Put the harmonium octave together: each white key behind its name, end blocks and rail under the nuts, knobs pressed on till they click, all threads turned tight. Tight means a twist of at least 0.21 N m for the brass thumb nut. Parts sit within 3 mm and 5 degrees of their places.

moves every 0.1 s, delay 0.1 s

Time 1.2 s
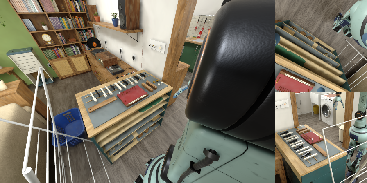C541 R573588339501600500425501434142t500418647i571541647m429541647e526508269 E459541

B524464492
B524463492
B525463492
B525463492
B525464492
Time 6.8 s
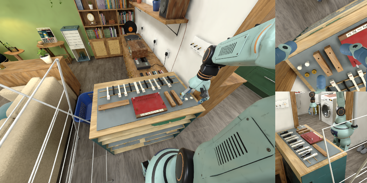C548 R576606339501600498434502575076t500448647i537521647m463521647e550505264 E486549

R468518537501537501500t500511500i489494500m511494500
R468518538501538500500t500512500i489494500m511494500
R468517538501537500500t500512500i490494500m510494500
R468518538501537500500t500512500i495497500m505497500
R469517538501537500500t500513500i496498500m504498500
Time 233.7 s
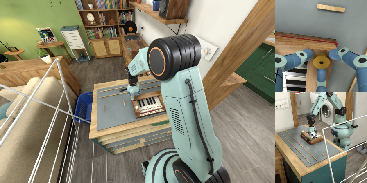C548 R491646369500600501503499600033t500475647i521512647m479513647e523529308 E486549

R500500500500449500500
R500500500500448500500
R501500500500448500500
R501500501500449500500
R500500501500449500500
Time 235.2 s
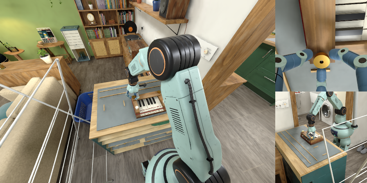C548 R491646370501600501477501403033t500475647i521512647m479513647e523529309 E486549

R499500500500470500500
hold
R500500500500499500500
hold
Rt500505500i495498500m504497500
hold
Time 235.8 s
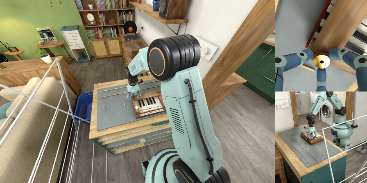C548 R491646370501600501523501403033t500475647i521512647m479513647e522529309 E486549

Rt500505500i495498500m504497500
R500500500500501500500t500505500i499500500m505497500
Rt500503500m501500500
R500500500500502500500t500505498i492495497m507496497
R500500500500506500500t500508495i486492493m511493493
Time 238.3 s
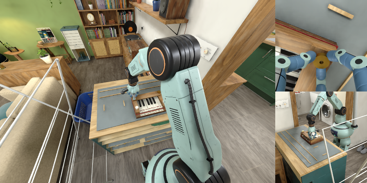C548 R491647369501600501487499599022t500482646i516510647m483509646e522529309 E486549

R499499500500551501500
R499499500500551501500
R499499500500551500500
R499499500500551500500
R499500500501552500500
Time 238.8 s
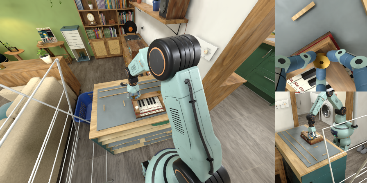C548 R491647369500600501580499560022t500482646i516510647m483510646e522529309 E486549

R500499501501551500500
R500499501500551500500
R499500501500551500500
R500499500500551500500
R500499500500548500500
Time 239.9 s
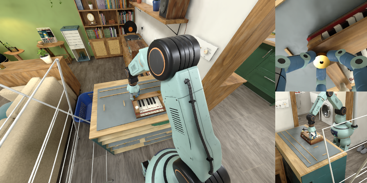C548 R491647369500600501570500429022t500481646i517510647m483510646e522529309 E486549

Rt500504498i494497497m506497497
R499499500500499500500t500500499i499500500m501500500
R499500500500491500500t500498500i502501500m498501500
R500500500500478500500t500496500i503502500m497502500
R500500500500466500500
R500500500500456500500m498501500
R500500499500450500500t500499500i501500500
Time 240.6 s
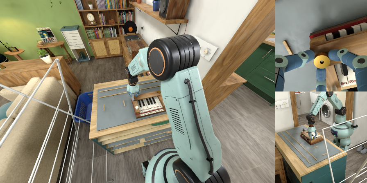C548 R491647370500600501588500453030t500478646i520512647m481511647e522529309 E486549

R500500499500449500500t500499501
R500500500500448500500
R500500500499449500500
R500500500499449500500t500499500
R500500499500448500500
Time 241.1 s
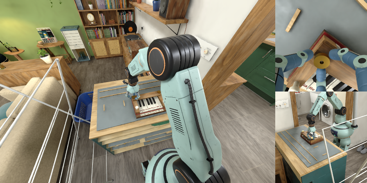C548 R491647369500600501589499546032t500476647i521512647m479512647e522529309 E486549

R501500499500448500500
R501499500500449500500
R500500500500449500500
R500500500499449500500
R500500500499448500500
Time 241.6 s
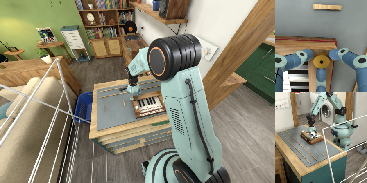C548 R491646369500600501522499598033t500475647i521512647m479512647e523529308 E486549

R501500500500448500500
R501500500500448500500
R501500500500449500500
R500500501500449500500
R500500501500448499500
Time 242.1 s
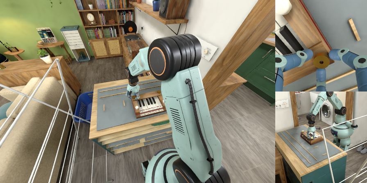C548 R491647369500600501424500565033t500475647i521512647m479512647e523529309 E486549

R500500500500448499500
R500500500500449500500
R500500501499449500500
R500500501499449500500
R500500500500449500500
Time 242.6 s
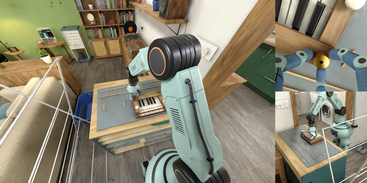C548 R491647369501600501404501473033t500475647i521512647m479512647e523529309 E486549

R500499500500449500500
R499499500500449500500
R499500501500449500500
R500500500500448500500
R500500500500449500500
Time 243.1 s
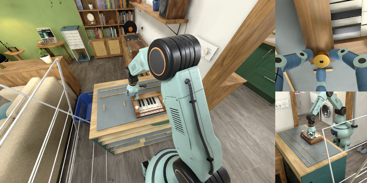C548 R491646370500600501468501405033t500475647i521512647m479512647e523529309 E486549

R500500500500460500500
R500500500500481500500
hold
hold
Rt500505500i495497500m504497500
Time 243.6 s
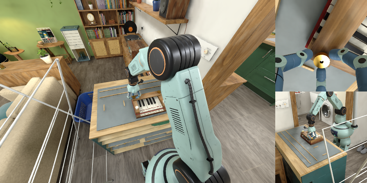C548 R491646370500600501523501403033t500475647i521512647m479512647e523529309 E486549

hold
Rt500506500i495497500m505498500
R500500500500501500500t500506500i499499500m501500500
R500500500500503500500t500501500i497498499m503499499
R500500500500506500500t500506497i490494495m509495496
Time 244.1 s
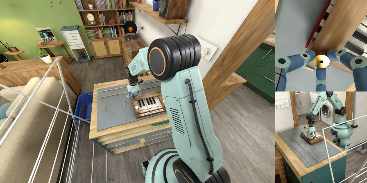C548 R491646370500600501522501403025t500481647i518510648m482510647e523529309 E486549

R500501500500516500500t500510494i484491491m515491492
R500500500500528500500t500513493i481490489m518489490
R500500500500539500500
R500500500500547500500
R500500500500551500500m516490491
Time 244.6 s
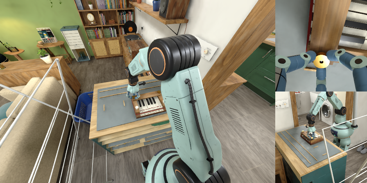C548 R491647369500600501482501402022t500482646i517509647m483510646e523529309 E486549

R500500500500552500500
R500499500500551500500
R500499500500551500500
R500500500501551500500
R500500499501551500500
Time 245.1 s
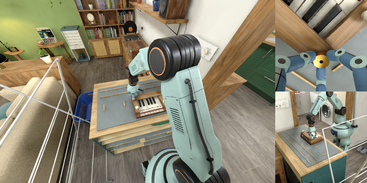C548 R491647369500600501413500450022t500482646i517509647m483509646e523529309 E486549

R500500499500552500500i482492491
R500500500500552500500
R500499500500551500500
R500499499500551500500
R500500500500551500500
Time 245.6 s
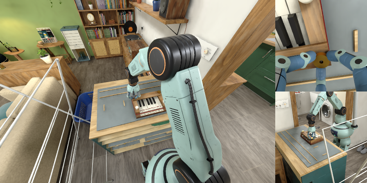C548 R491647369501600501415500553022t500482646i516510647m483509646e523529309 E486549

R500500500500551500500
R499499499500551500500
R499500499500551500500
R500500500501552500500
R500499500501551500500
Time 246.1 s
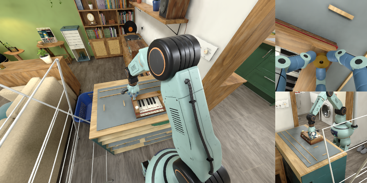C548 R491647369501600500486500599022t500482646i516510646m483509646e522529309 E486549

R499499500500551500500
R499500500500551500500
R500500500501551500500
R500499500501551500500
R499499500500552500500
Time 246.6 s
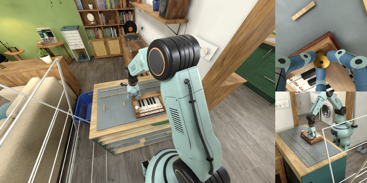C548 R491647369501600501580499560022t500482646i516510647m483509646e522529309 E486549

R500500500500551501500
R500500500501551500500
R500499500501552500500
R500500500500552500500
R500500500500548500500
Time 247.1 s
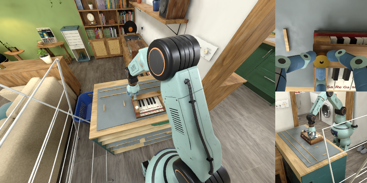C548 R491647369501600501595500468022t500482646i516510647m483509646e522529309 E486549

R500499500500529500500
R499499500500510500500
hold
Ri483490491m518491491
Rt500509496i487493493m513493493
R500500500500499500500t500503499i495497498m505497498
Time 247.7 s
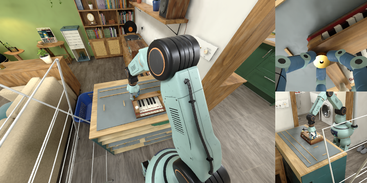C548 R491647369501600500570500429022t500482646i516510647m483510646e522529309 E486549

R500500500500496500500t500499500i501501500m499500500
R500500500500485500500t500497500i503502500m497501500
R499500500500472500500t500496500i503502500m497502500
R499500500500460500500
R500500499500452500500
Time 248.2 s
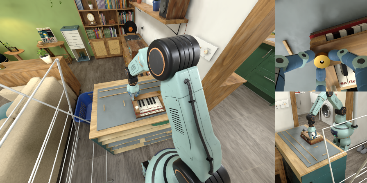C548 R491647370501600501589500454029t500478646i519512647m480511647e522529309 E486549

R500500499500449500500t500499500i502500500
R500500500500449500500t500499500
R500500500499449500500t500499500
R501500499499449500500
R501500499500448500500
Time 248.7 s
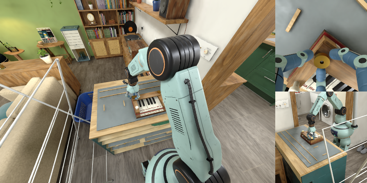C548 R491647369501600501589499546033t500476646i521512647m479512647e522529309 E486549

R500500500500448500500
R500500500499448500500
R500500500499448500500
R501500500500448500500
R501500500500449500500
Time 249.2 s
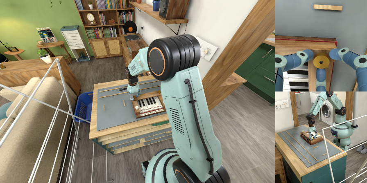C548 R491647369501600501521499598033t500476646i522512647m479512647e522529309 E486549

R501500500500449500500
R500500500500448500500
R500500500499448500500
R500500500499449500500
R500500501500449500500
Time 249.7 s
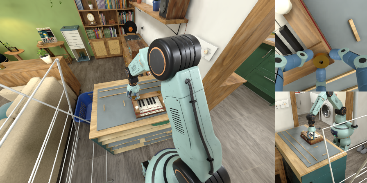C548 R491647369500600501423500564033t500476646i522512647m479512647e523529309 E486549

R501500501500449500500
R501500500500448500500
R500500500500448500500
R500500501500449499500
R500500501500448499500
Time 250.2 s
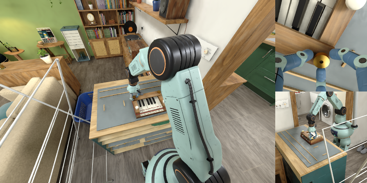C548 R491647369500600501402500483033t500476646i522512647m479512647e523529309 E486549

R499500500500448500500
R499500500500449500500
R500500500500449500500
R500500500499449500500
R499500500499449500500
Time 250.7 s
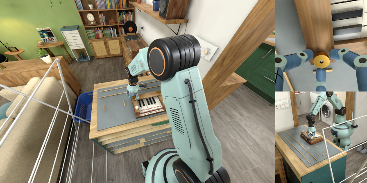C548 R491647370501600501469501405033t500476646i522512647m479512647e523529309 E486549

R499500500500452500500
R500500500500470500500
R500500500500490500500
hold
hold
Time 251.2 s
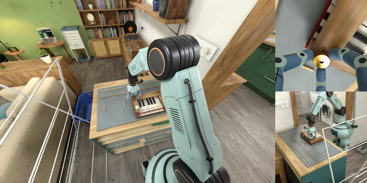C548 R491647370501600501524501403033t500476646i522512647m479512647e522529309 E486549

Rt500504501i495497500m505498500
hold
R500499500500501500500t500505500i495497500m505497500
Rt500506499i498499499m501499499
R500500500500502500500t500502499i497499499m502499499
R500500500500506500500t500506498i491495496m508495496
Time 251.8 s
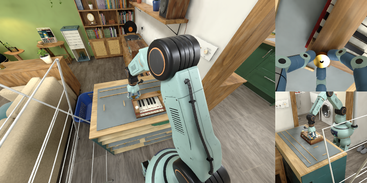C548 R491647370501600501523501403025t500481647i519511648m482511647e522529309 E486549

R500500500500516500500t500510495i485491492m515491493
R500500500500528500500t500514493i481489489m518489490
R501500500500540500500i481490490
R501499500501547500500t500513494
R501499500501551500500
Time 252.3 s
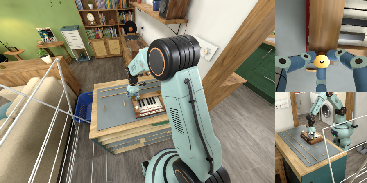C548 R491647370500600501473501404022t500482646i517509647m484510647e523529309 E486549

R500500500500551500500
R500500499500551500500
R500499499500552500500
R500499499500551500500
R500500499500551500500
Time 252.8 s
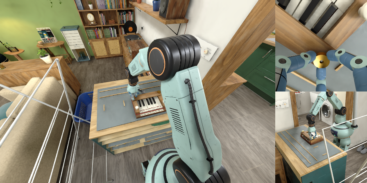C548 R491647369501600501405501468022t500482646i517509647m484509647e523529309 E486549

R500500499500551500500
R500499499500552500500
R500499499501551500500
R500500499501551500500
R499499499500551500500
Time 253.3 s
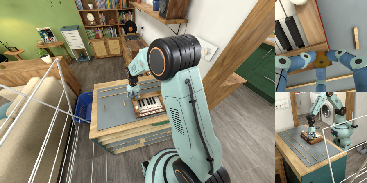C548 R491647369501600501420500560022t500482646i517510647m483509647e523529309 E486549

R499499500500551500500
R499500500500551500500
R499499499501551500500
R499499500501551500500i483491491m518491491
R499500500500552501500
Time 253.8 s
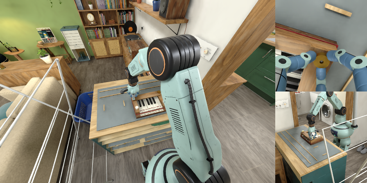C548 R491647369501600501504499600022t500482646i516510647m483510647e522529309 E486549

R499500500500552501500
R499499500500552500500
R499499500501551500500
R499500500501551500500
R500500501500552500500
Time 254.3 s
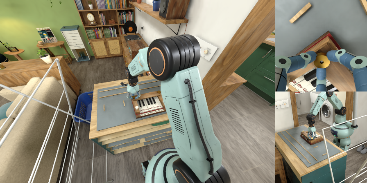C548 R491647369500600501579499561022t500482646i516510647m483510647e522529309 E486549

R500500501500552500500
R500499501500551500500
R500499500501551500500
R500500500501551500500
R500500500500548500500
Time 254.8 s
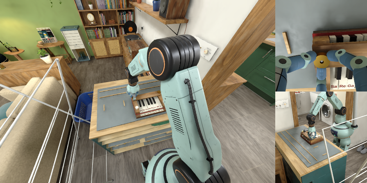C548 R491647369501600501591500459022t500482646i517510647m484510647e522529309 E486549

R500499501500530500500
hold
hold
R500500500
Rt500509496i486493494m514492493
R500499500500499500500t500503499i495498498m505497498
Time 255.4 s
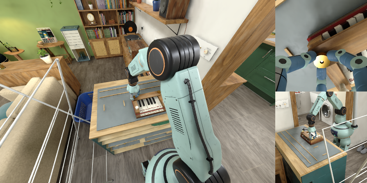C548 R491647370501600501571500430022t500482646i517510647m484510647e522529309 E486549

R500499500500496500500t500499500i501500500m499501500
R500500500500485500500t500497500i503501500m497502500
R500500500500472500500t500495500i504502500m496503500
R500500500500459500500t500495499i504502499
R500500499500451500500t500497500i502501500m498501500
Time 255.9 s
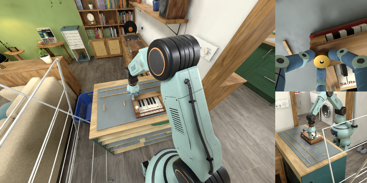C548 R491647370500600501589500455030t500478647i520512647m480512647e522529309 E486549

R500500499499448500500i501500499
R500500500499448500500
R500500500500446500500
R500500499500446500500m500499499
R500500499500447500500
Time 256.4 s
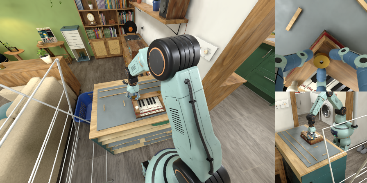C548 R491647369500600501591499541033t500476647i522512646m479513647e522529309 E486549

R500500500500447500500
R501500500499447500500
R501500500499448500500
R500500500500447500500
R500500500500447500500
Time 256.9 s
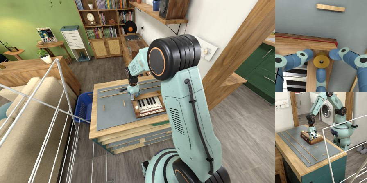C548 R491647369500600501504499600033t500476647i522512646m479512646e523529309 E486549

R501500500500447500500
R501500500500447500500
R500500500500447500500
R500500500500447499500
R500500501500447499500
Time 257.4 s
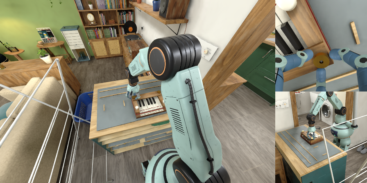C548 R491647369500600501418499557033t500476647i522512646m479512646e523529309 E486549

R500500501499447500500
R500500500499447500500
R500500500500447500500
R500500501500446500500
R500500501500450500500
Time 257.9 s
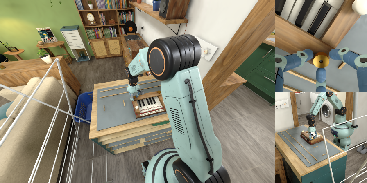C548 R491647369500600501408501461033t500476647i522512646m479512646e523529309 E486549

R500500500500470500500
R500500500500489500500
hold
hold
Rt500504500i496498500m503498500
hold
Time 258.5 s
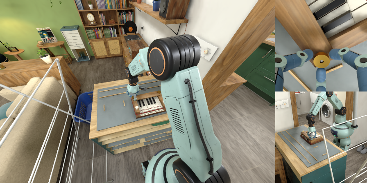C548 R491647370500600501429501429033t500476647i522512646m479512646e523529309 E486549

Rt500503500
Rt500510496i488493495m512493495
R500500500500503500500t500515493i482490490m519490490
R500500500500514500500t500510495i487493493m513493493
R500500500500527500500t500507497i490495495m510494495
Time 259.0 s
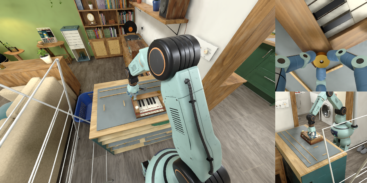C548 R491647370500600501428501431023t500482646i517509646m483510646e523529309 E486549

R500499499500539500500t500506497i491496496m508495496
R500499499500546500500
R500500499500549500500t500507497
R500500499500549500500t500510496i488494494m512493494
R500499499500550500500t500512495i485492492m515491492
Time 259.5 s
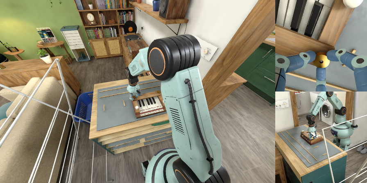C548 R491647369500600501400500496023t500481646i517509646m483510646e523529309 E486549

R500499499500550500500t500513494i484492491m516491491
R500500499500549500500t500512495i485492492m515491492
R499499499500550500500t500510495i486493493m514492492
R499499500501550500500i487493494m513492493
R499499500501549500500t500509496i489493494m512493494
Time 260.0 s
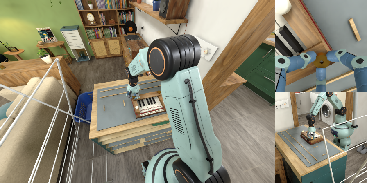C548 R491647369500600500438500579022t500482646i517510645m483510646e523529309 E486549

R499499500500549500500
R499500500500548500500i488493494m513493493
R499499500500540500500
R499499500500530500500
R499500500501527500500
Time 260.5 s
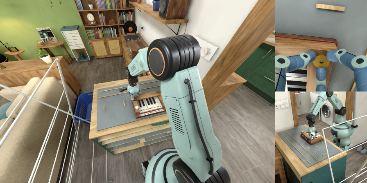C548 R491647369501600501521499598023t500482646i517509645m483510646e522529309 E486549

R499499500501527500500
R499499500500526500500
R499499500500526500500t500509496i488494494m512492493
R499499500500526500500i488495494
R499499500500526501500m511492494
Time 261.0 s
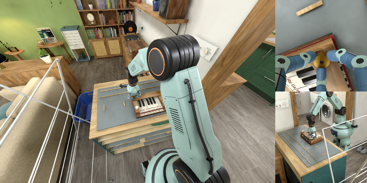C548 R491647369501600501566499576023t500482646i517509646m483510646e522529309 E486549

R500499500501527500500t500508496
R500499500501527500500m512491493
R499499500500526500500
R499499501500526500500t500510496i485494493m513490493
R500500501500526500500t500511495i483494491m515488491
